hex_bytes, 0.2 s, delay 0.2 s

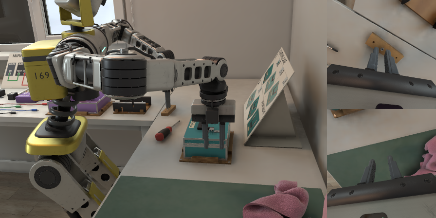R 111 420 849, 0 100 0, 98 0 -22, 30. L -12 509 1454, -1 100 0, -5 0 100, 16. Base. Camera 552, -2 34 94, 100 6 0

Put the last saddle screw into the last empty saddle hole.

800800800800800800B957FF80081B800800800DA7800800800
